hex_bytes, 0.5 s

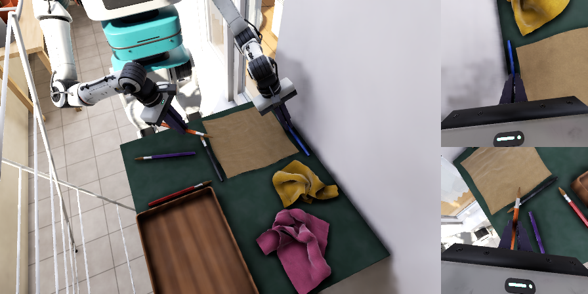R -151 704 574, 36 93 8, -32 20 -92, 12. L 213 734 604, 44 89 -9, -85 39 -35, 4. Base. Camera 784, -3 82 57, 100 3 0

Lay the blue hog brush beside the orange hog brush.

9DD7C18CD7C392ABCDFFF7EC7CD89E75172D7DFD7F800800800
